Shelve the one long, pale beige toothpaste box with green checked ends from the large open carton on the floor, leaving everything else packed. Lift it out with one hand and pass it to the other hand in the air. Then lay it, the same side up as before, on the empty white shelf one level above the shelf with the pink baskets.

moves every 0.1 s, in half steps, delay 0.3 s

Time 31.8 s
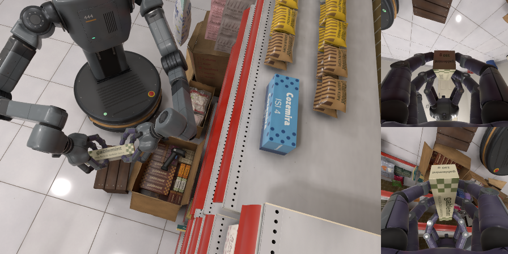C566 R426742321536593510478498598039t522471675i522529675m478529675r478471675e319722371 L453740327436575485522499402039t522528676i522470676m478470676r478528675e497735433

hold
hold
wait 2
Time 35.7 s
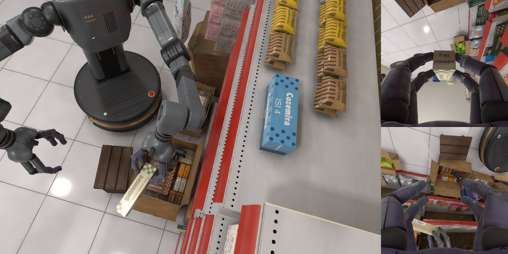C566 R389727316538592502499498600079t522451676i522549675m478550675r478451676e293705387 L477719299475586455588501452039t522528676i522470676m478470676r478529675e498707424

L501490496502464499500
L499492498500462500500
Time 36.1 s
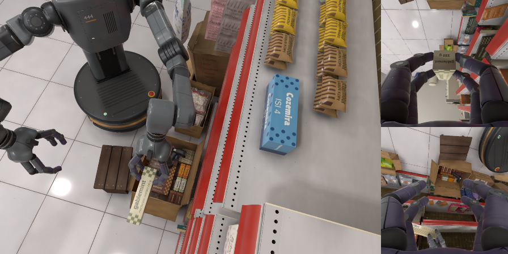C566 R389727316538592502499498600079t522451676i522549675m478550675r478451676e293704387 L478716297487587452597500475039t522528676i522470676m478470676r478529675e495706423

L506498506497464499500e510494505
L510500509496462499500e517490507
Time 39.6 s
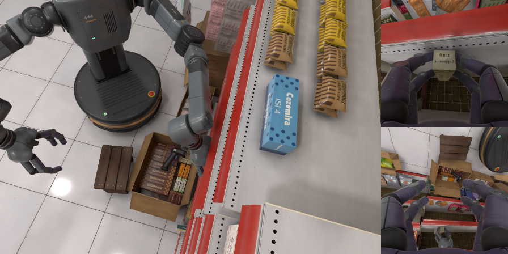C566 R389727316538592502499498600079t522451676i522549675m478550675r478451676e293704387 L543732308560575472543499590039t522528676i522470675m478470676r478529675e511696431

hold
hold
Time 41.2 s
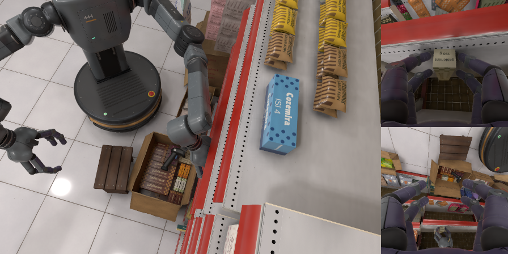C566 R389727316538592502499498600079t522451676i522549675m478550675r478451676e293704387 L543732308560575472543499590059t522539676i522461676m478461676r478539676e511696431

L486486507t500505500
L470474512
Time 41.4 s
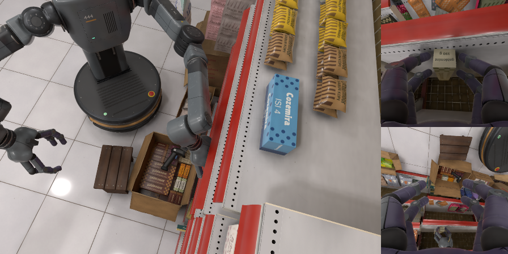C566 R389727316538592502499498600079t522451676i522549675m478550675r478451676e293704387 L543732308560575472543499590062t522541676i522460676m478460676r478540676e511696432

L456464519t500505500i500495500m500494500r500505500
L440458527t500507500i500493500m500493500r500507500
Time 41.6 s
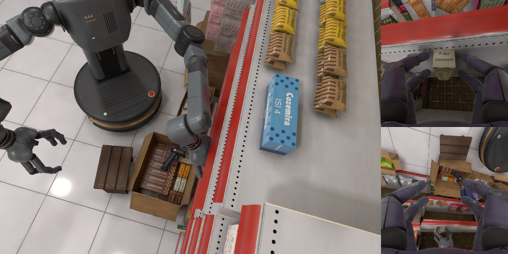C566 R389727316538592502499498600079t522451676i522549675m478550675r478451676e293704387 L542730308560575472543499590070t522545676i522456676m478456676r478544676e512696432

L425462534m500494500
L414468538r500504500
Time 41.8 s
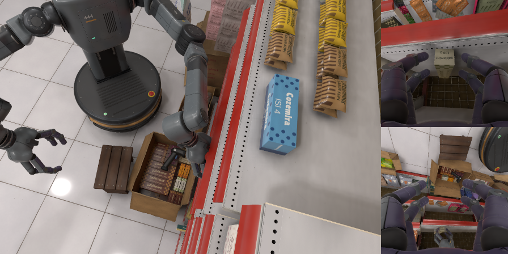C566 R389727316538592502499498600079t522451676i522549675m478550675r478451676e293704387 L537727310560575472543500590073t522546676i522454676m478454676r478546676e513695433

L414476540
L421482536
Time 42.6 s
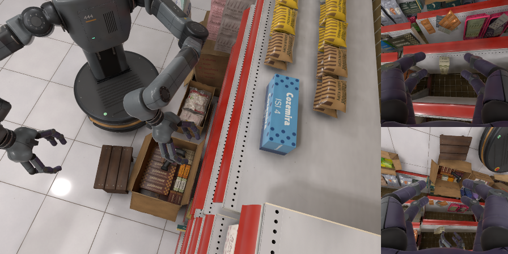C566 R389727316538592502499498600079t522451676i522549675m478550675r478451676e293704387 L510717323560575472543500590084t522552676i522449676m478449676r478552676e516694435

hold
hold
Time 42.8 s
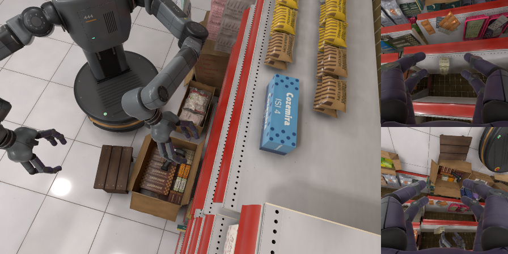C566 R389727316538592502499498600079t522451676i522549675m478550675r478451676e293704387 L509717323560575472543499590084t522552676i522449676m478449676r478552676e515694434

hold
hold
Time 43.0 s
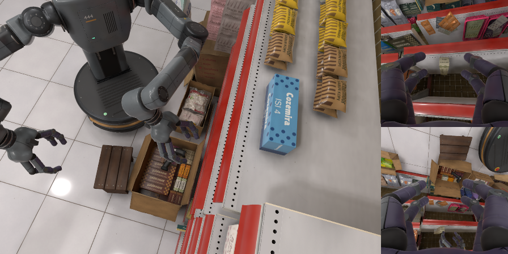C566 R389727316538592502499498600079t522451676i522549675m478550675r478451676e293704387 L509717323560575472543499590084t522552676i522449676m478449676r478552676e515694434

hold
hold
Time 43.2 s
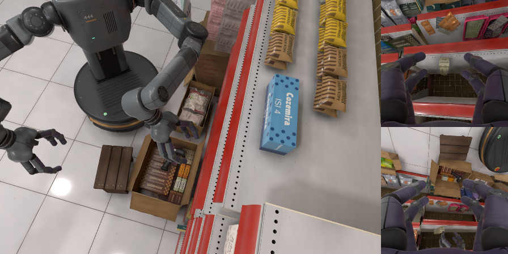C566 R389727316538592502499498600079t522451676i522549675m478550675r478451676e293704387 L509717323560575472543499590084t522552676i522449676m478449676r478552676e515694434

hold
hold
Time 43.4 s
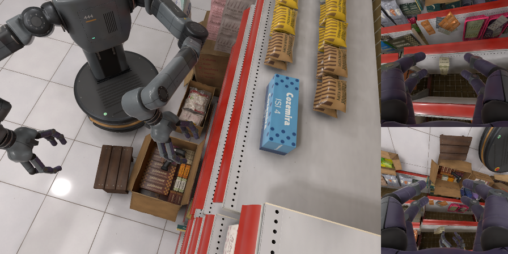C566 R389727316538592502499498600079t522451676i522549675m478550675r478451676e293704387 L509717323560575472543499590084t522552676i522449676m478449676r478552676e515694434

hold
hold
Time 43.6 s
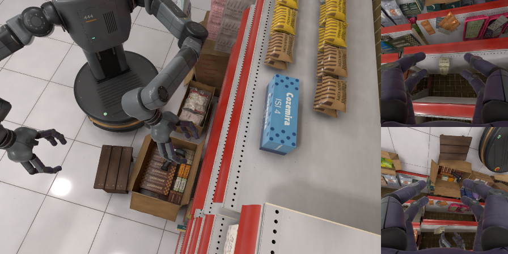C566 R389727316538592502499498600079t522451676i522549675m478550675r478451676e293704387 L509717323560575472543499590084t522552676i522449676m478449676r478552676e515694434

done
